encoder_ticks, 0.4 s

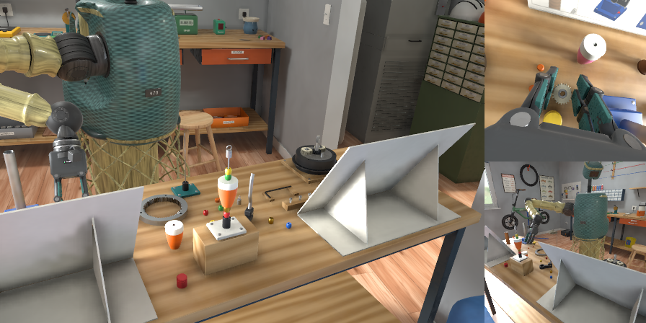R joints 138 77 29 139 51 67 86, 586 -396 45, 52 -16 -84, -29 -96 0, 37. Torso joints 554. Camera 1502 -578 613, -72 54 -44, 58 81 5
3614,2924,2376,3626,2626,2813,3022,37,554

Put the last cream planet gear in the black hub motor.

3712,2941,2413,3632,2749,2877,2951,27,554
